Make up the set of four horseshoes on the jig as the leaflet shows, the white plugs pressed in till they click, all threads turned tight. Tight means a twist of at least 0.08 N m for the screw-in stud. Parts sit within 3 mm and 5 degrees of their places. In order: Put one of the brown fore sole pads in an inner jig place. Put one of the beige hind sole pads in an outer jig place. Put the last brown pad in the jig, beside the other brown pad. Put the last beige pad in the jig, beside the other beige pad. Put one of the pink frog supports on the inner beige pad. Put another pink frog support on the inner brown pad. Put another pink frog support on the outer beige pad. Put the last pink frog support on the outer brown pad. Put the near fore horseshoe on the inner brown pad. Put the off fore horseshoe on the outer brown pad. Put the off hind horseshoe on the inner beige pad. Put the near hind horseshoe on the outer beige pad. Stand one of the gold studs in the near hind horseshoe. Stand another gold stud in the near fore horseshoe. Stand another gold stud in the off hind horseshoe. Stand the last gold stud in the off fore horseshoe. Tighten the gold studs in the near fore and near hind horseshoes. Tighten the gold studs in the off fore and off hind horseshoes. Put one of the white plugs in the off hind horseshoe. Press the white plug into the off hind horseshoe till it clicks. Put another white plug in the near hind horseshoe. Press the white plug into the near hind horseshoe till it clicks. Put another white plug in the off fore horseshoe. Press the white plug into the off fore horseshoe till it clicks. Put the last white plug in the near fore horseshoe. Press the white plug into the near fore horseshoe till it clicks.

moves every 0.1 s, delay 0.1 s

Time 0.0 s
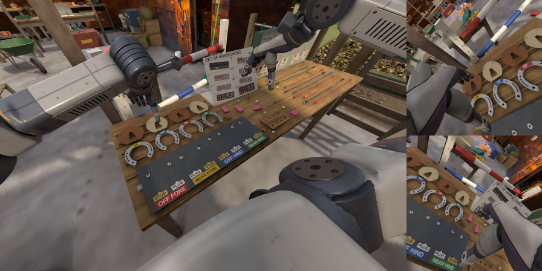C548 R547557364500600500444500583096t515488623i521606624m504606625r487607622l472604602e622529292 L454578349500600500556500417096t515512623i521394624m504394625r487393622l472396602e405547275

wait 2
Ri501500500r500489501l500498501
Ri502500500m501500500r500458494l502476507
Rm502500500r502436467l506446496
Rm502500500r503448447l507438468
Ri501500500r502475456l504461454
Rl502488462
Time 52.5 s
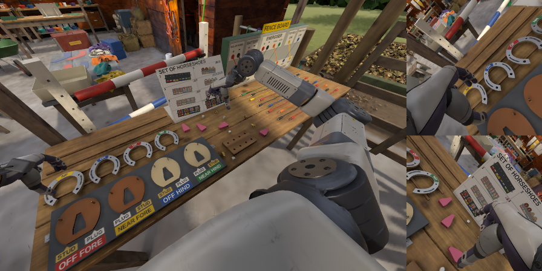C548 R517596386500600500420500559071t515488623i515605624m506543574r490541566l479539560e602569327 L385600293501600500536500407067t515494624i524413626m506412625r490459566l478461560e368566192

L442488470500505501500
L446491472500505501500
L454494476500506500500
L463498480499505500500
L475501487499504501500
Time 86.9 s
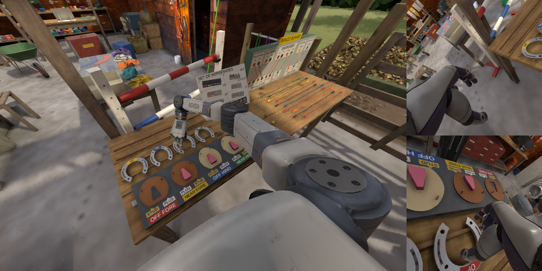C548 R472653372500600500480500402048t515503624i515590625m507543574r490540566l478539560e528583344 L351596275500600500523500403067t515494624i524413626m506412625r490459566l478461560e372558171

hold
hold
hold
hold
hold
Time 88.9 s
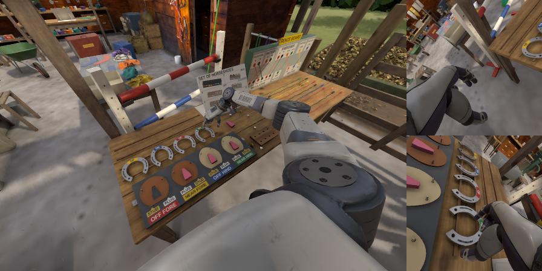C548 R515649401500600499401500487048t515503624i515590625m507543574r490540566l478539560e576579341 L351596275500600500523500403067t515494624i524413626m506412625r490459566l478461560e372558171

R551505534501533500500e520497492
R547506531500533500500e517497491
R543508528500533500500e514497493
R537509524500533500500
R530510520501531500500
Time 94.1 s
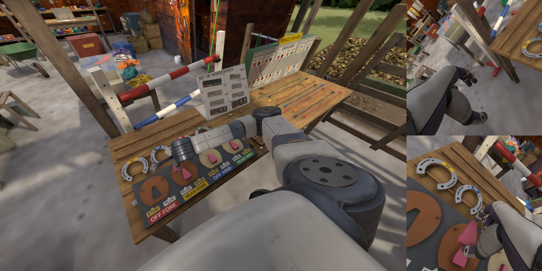C548 R466643328505600494441508580036t515511625i515581626m507545563r490543556l478542551e556588343 L351596275500600500523500403067t515494624i524413626m506412625r490459566l478461560e372558171

R460515453499503499500e440525485
R466517462499502499500
R475519471499502499500
R485517482
R493514490
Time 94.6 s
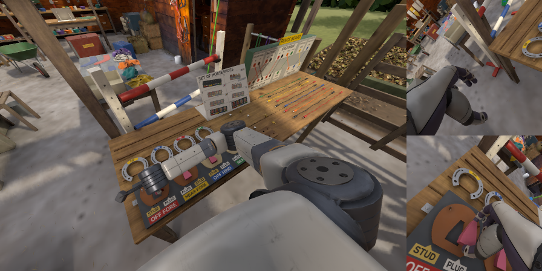C548 R448651308507599491445511583036t515511625i515581626m507545563r490543556l478542551e530599336 L351596275500600500523500403067t515494624i524413626m506412625r490459566l478461560e373558172

R497508497
hold
hold
hold
R501501500499500501500
R501503501499500502500
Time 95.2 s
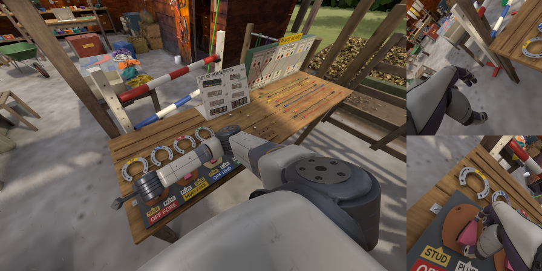C548 R446654305507599491445511583036t515511625i515581626m507545563r490543556l478542551e527602334 L351596275500600500523500403067t515494624i524413626m506412625r490459566l478461560e372558171

R501504501499500502500
R500505500
R499504501
R498502503
R497500505
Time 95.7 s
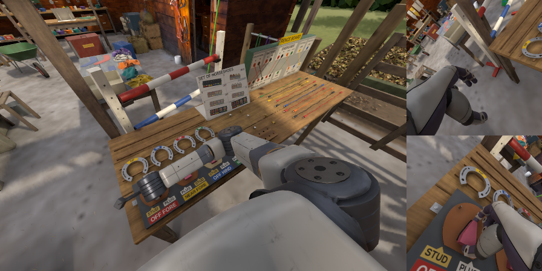C548 R446656305505599490445511583036t515511625i515581626m507545563r490543556l478542551e529603334 L351596275500600500523500403067t515494624i524413626m506412625r490459566l478461560e372558171

R498501503503500502500
R500502500506500504500
R501504497507500505500e500502498
R501503498506500504500
R501503498504500503500
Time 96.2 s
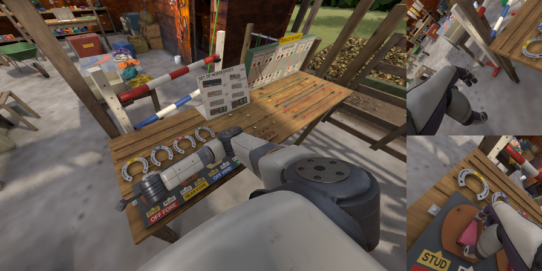C548 R446657306501600496445504583036t515511625i515581626m507545563r490543556l478542551e529603333 L351596275500600500523500403067t515494624i524413626m506412625r490459566l478461560e372558171

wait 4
Rt501511499i501489499
Rt500504500i500496500
Rt500499500i500501500
Rt500497500i500503500
Rt500495500i500505500
Rt500495500i500506500m500499505r500499502l500499501
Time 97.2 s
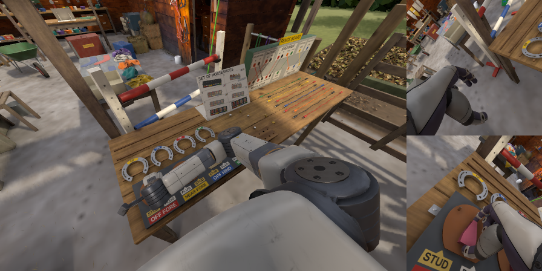C548 R446658306498600499445499583040t515509625i515584626m507545563r490543556l478542551e529604333 L351596275500600500523500403067t515494624i524413626m506412625r490459566l478461560e372558171

Rt500497500i500504500m500500506r500498506l501498505
Ri500501500m500500506r500499505l500498504
R500499500m500500506r500499503l501498504
R500493500t500501500m499499505r500498503l500499504
R500486501r500498504
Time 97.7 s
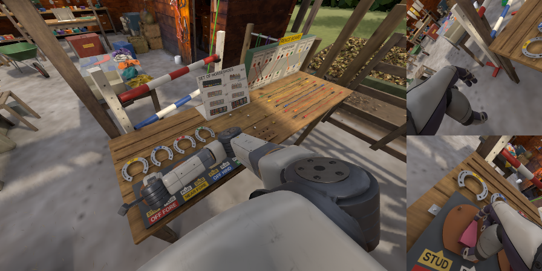C548 R446658306498600499445499583045t515505625i515588626m507544570r490541561l478539555e529604333 L351596275500600500523500403067t515494624i524413626m506412625r490459566l478461560e372558171

R497477504m500500502l500501503
R492471508500500499500l501500502
R482468518r500501501e486481509
R472470527r500501501e482478509
R465476535501500499500e481479508
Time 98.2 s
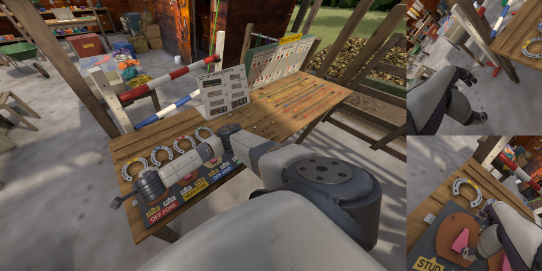C548 R443647309499600499445500583044t515506625i515588626m506544574r490539565l479539559e527599336 L351596275500600500523500403067t515494624i524413626m506412625r490459566l478461560e372558171

R464483536e481483504
R469490531e484487502
R475495526500500500500
R483501517
R489504511500500500500
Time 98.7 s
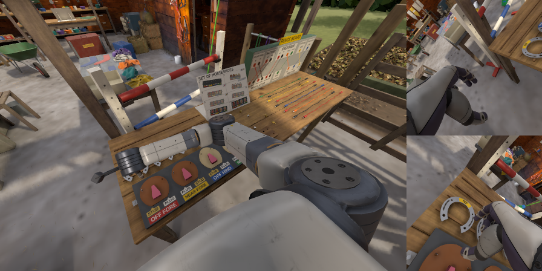C548 R428639324500600500445500583044t515506625i515588626m507544574r490540566l479539560e518591338 L351596275500600500523500403067t515494624i524413626m506412625r490459566l478461560e372558171

hold
hold
R500501500
hold
hold
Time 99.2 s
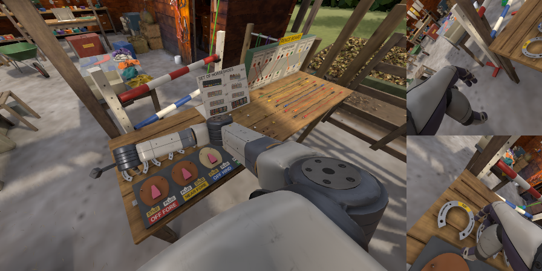C548 R425641327500600500445500583044t515506625i515588626m507544574r490540566l479539560e517591337 L351596275500600500523500403067t515494624i524413626m506412625r490459566l478461560e372558171

Ri500501500
Rt500496500i501505500m499501509r500500503l500500501
Rt500490500i503511500m498512533r499499521l501497511
Rt500485499i505512500m498533547r496524549l499507535
Rt500486498i505513498m498554539r497552552l495538547
Rm499550519r498565533l491565531
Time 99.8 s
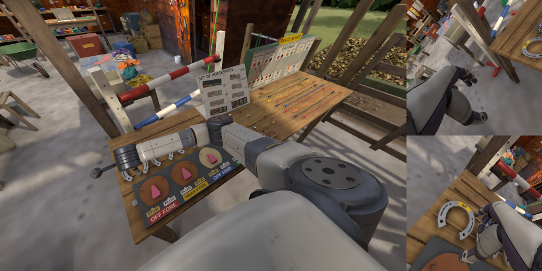C548 R425641327500600500445500583072t515494624i519600626m504562615r489547603l480538584e517591337 L351596275500600500523500403067t515494624i524413626m506412625r490459566l478461560e372558171

Rm500531504r500542509l493557508
Rt500498500m500514500r501521498l498532493
Rr500508498l500510495
hold
hold
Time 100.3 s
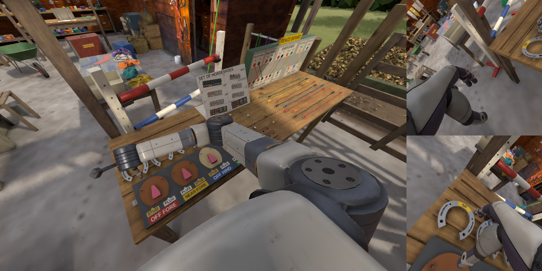C548 R425641327500600500445500583096t515488623i521603625m504606626r487606622l472603603e517591337 L351596275500600500523500403067t515494624i524413626m506412625r490459566l478461560e372558171

R495498505499500499500t500512501i500489500m500489499r500488500l500491505
R488497512m500489499l501491505
R477501523498500499500t500515501i500489500m500488500r500488500l501491504
R469509531498500499500t500512500i500491499m500487500r500488500l501491503
R463518537498500498500t500513500i500488500m500487501r500488500l500488502e473494489
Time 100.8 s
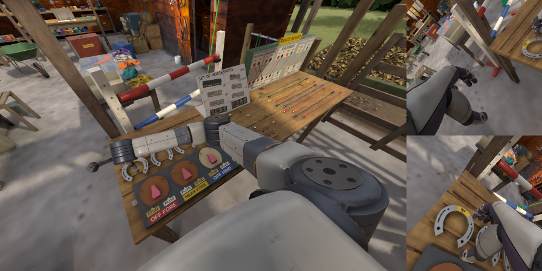C548 R419641333502600498445503583075t515502624i521591625m504594625r487593622l473592608e514590337 L351596275500600500523500403067t515494624i524413626m506412625r490459566l478461560e372558172

R462525538498499498500t500513500i500488500m500488500r500488500l499489500
R468528532t500512500i500488500m500488500r500488500
R477528523499500500500t500501500i500499500m500499500r500494500l500497499
R488524513499500500500t500504500i500497500m500499500r500494500l500496500
R495518506i500497500m500496500
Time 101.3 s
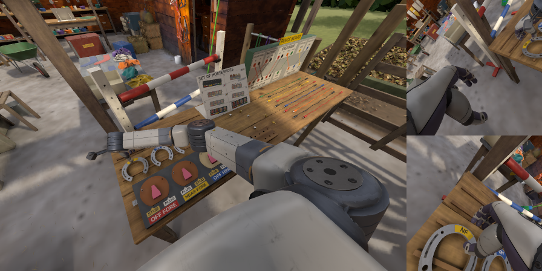C548 R404653348504600495444507583047t515516624i521577625m504578625r488577622l472579609e500589329 L351596275500600500523500403067t515494624i524413626m506412625r490459566l478461560e373558171

R499510502m500495500
Rt500503500m500495500
Rt500504500i500498500m500500499
Rt499500500i501500500m500499500
Rt500505500i500497500m500498500
R500502500t500499500i500501500m500499501
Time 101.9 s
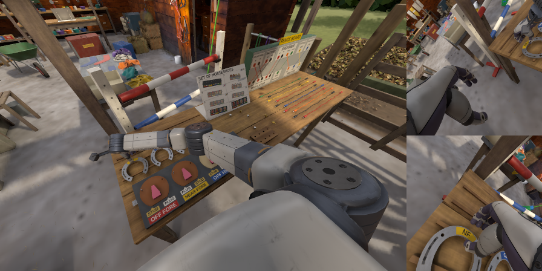C548 R404656348504600494444507583037t515521624i521573625m504574625r488574622l472576609e498591327 L351596275500600500523500403067t515494624i524413626m506412625r490459566l478461560e372558171

R500506500500501500500
R499511500t500498500i500501500
R499515500
R500514500
R500511501
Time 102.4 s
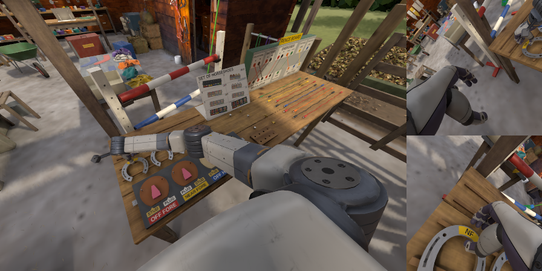C548 R403661349504600494445507583037t515520624i521573625m504573626r488574622l472576609e497592325 L351596275500600500523500403067t515494624i524413626m506412625r490459566l478461560e372558171

R500506501
R500503500
hold
hold
Rt500505500i500495500m500494500r500495500l500495500
hold
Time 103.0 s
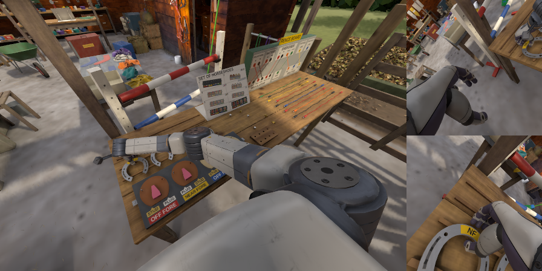C548 R403663349504600494445507583035t515521625i521572625m504572626r488573622l472575609e496594324 L351596275500600500523500403067t515494624i524413626m506412625r490459566l478461560e372558171

Rt500505500i500495500m500494500r500495500l500495500
Rt500505500i500495500m500494500r500495500l500495500
Rt500504500i500495500m500494500r500495500l500495500
Rt500505500i500495500m500494500r500495500l500495500
Rt499500500i500495500m500494500r500495500l500495500
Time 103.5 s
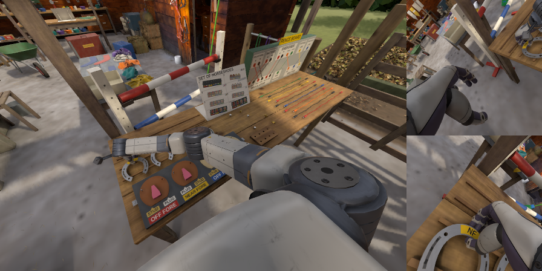C548 R403663349504600494445507583020t515528625i521564625m504563626r488565622l472567609e496594324 L351596275500600500523500403067t515494624i524413626m506412625r490459566l478461560e372558171

Rt500499500i500495500m500494500r500495500l500495500
Rt501509498i500496499m500497499r500492500l500493500
Rt503529489i500488495m500493496
Rt506545478i499480491m501490494
Rt506547474i499476489m501487493r501493497
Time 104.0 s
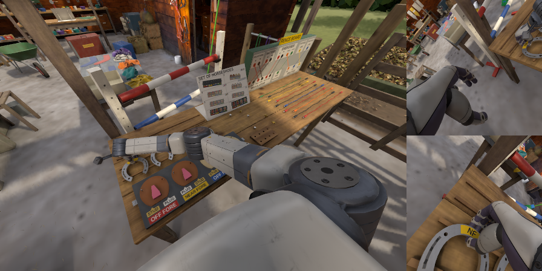C548 R403663349504600494445507583015t515530624i521561625m504560626r487557622l472558609e496594324 L351596275500600500523500403067t515494624i524413626m506412625r490459566l478461560e372558171

R499497500i499474488m501485492r501492497l501499500
R500491500l501498500
R503483500m501485493
R510477499i501472487l500499500e514491516
R522475498t502545474m502487494r500498499e526492523
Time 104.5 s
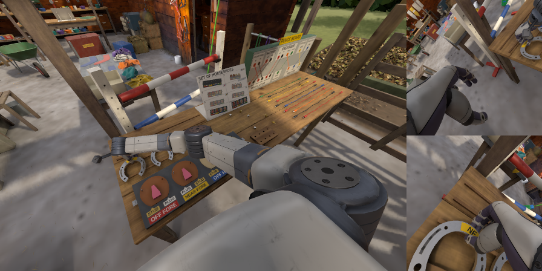C548 R404659348504600495445507583013t519531624i518562625m503558625r488551620l473556609e498593325 L351596275500600500523500403067t515494624i524413626m506412625r490459566l478461560e373558171

R537476497r500500501e539495528
R549481496e550499528
R556485495e555500525
R559490494499500500500t500545474i499473487r500501500e557500521
R560493494e557499517
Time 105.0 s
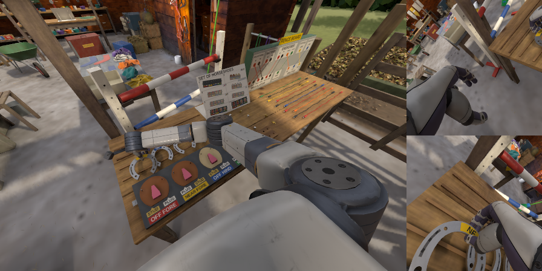C548 R427650346503600495445506583013t519531624i521561625m505558625r488553622l473556609e522591339 L351596275500600500523500403067t515494624i524413626m506412625r490459566l478461560e372558171

R559495494e556498513
R559497495r500496498e554498508
R558499495e555497505
R556501495t501545475r501494497e553495502
R550502495e547495499
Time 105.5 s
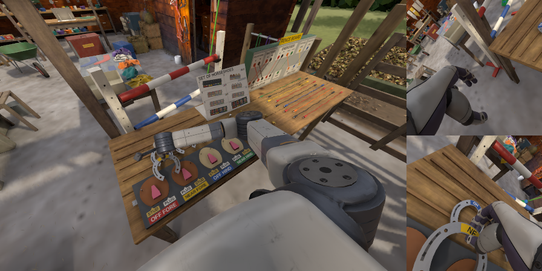C548 R452649344503600495445506583014t517531624i520561625m505559626r487554622l473556609e544591343 L351596275500600500523500403067t515494624i524413626m506412625r490459566l478461560e372558171

R542504496e539495497
R530505497e528496497
R519506498
R509504499
R504502499
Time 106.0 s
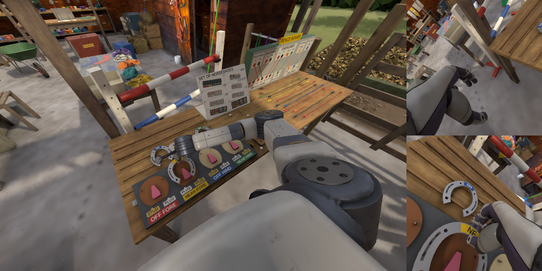C548 R469651343503600495445506583014t517531624i520561625m505559625r488554621l473556609e562589342 L351596275500600500523500403067t515494624i524413626m506412625r490459566l478461560e372558171

R501500499499500499500
hold
hold
R499500500499498500500
R500502500498496500500
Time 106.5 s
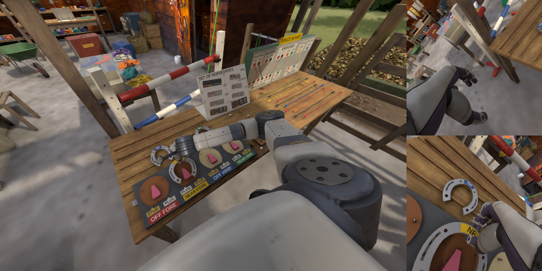C548 R469652342504600494445507583014t517531624i520561625m505559625r488554621l473556609e562589341 L351596275500600500523500403067t515494624i524413626m506412625r490459566l478461560e372558171

R501503500497494500500t500545474
R501503500496494500500
R501503501497495500500
R500502501498496500500
hold
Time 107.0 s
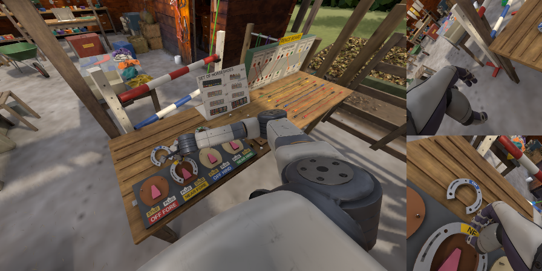C548 R469654343504599491438510578014t517531624i520561625m505559626r488554621l473556609e564588341 L351596275500600500523500403067t515494624i524413626m506412625r490459566l478461560e372558171

R500499499499499500500
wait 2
Rt499545475
R500500500
R500503500500501500500
R500505499
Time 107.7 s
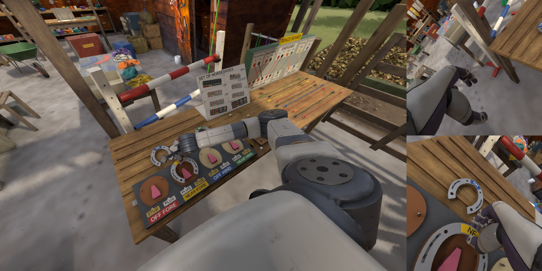C548 R469654342504599490436510577014t516531624i520561625m505559626r488555622l473556609e565588341 L351596275500600500523500403067t515494624i524413626m506412625r490459566l478461560e372558171

R500506499500501499500
R500505499
R500506500
R500498500
hold
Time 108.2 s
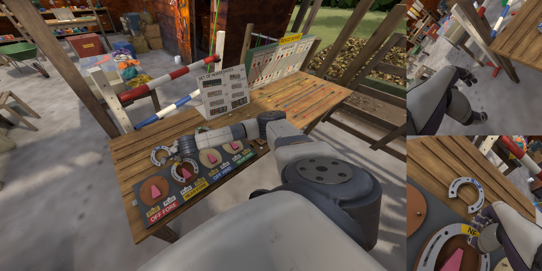C548 R469656342505599491437510577014t515531624i520561625m505560626r487556622l473556609e564589341 L351596275500600500523500403067t515494624i524413626m506412625r490459566l478461560e372558172

hold
hold
hold
hold
R501498500
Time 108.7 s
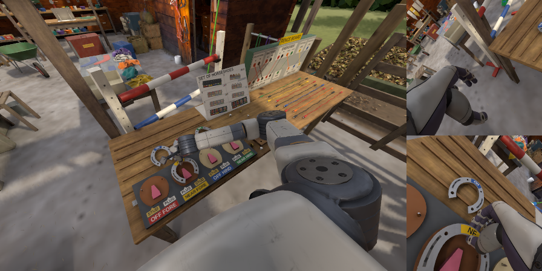C548 R469655342505599491437510577014t515531624i520561625m505560626r487556622l473556609e564589341 L351596275500600500523500403067t515494624i524413626m506412625r490459566l478461560e372558171

R501496500
hold
R500497500
hold
R499498500500500500500
